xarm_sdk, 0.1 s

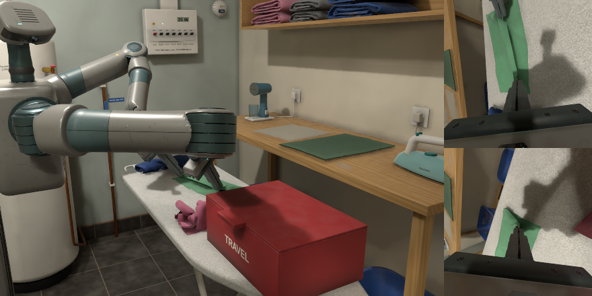R 591 -140 911, 51 30 -81, -76 -28 -59, 2. L 531 57 910, 58 -7 -81, -81 -16 -57, 2. Base. Camera 38 -1261 1369, 44 86 -25, 89 -46 -2
right.set_servo_cartesian([591.0, -140.1, 910.7, -144.0, 5.1, -66.1])
right.set_gripper_position(13)
left.set_servo_cartesian([530.9, 56.8, 909.9, -145.0, -8.4, -84.8])
left.set_gripper_position(15)
base.move(0.0, 0.0, 0.0)

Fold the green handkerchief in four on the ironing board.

right.set_servo_cartesian([589.6, -140.5, 906.5, -144.4, 5.5, -65.9])
right.set_gripper_position(0)
left.set_servo_cartesian([528.5, 56.5, 905.1, -145.3, -8.5, -84.8])
left.set_gripper_position(6)
base.move(0.0, 0.1, 0.0)
